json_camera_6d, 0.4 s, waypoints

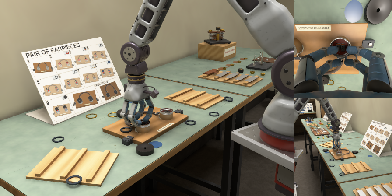R -31 86 1157, 3 94 34, -62 28 -73, 17, tips 18 -18 131, 18 15 130, -18 10 131, -18 -12 131. Camera 1336, -2 -94 -34
{"arm": {"position": [-0.031, 0.086, 1.157], "rotation": [0.786, 0.193, -0.588, -0.618, 0.283, -0.733], "gripper": 0.017, "thumb": [0.018, -0.018, 0.131], "index": [0.018, 0.015, 0.130], "middle": [-0.018, 0.010, 0.131], "ring": [-0.018, -0.012, 0.131]}}

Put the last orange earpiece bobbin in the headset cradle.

{"arm": {"position": [-0.033, 0.082, 1.155], "rotation": [0.791, 0.190, -0.581, -0.611, 0.285, -0.738], "gripper": 0.024, "thumb": [0.018, -0.020, 0.130], "index": [0.018, 0.023, 0.131], "middle": [-0.018, 0.019, 0.131], "ring": [-0.018, -0.020, 0.131]}}
